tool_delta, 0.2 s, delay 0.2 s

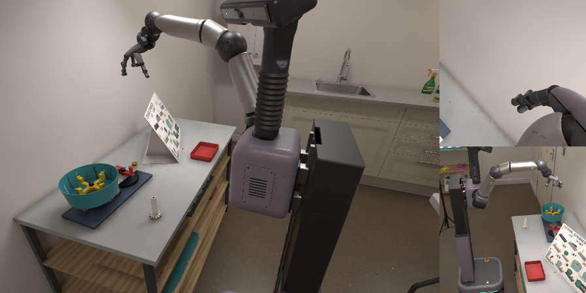R -312 199 929, 0 100 0, -95 0 30, 81, tips 13 -11 103, 20 89 104, 5 90 105, -9 33 55. Base. Camera 688, 2 47 88, 100 -3 0

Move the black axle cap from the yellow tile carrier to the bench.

R500500500t500500500i500500500m500500500r500500500 B527451593
